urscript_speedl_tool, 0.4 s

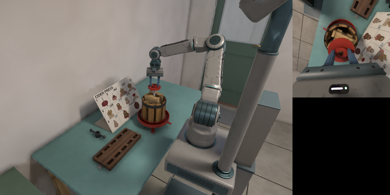R 64 566 1084, 0 100 0, -100 0 5, 40. Base. Camera 894, 1 53 85, 100 -1 0

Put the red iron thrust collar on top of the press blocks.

speedl(in_tool([0.003, -0.001, 0.048, 0.00, -0.01, 0.00]), a=5)
rq_move(187)
set_base([0.000, 0.000, 0.000])
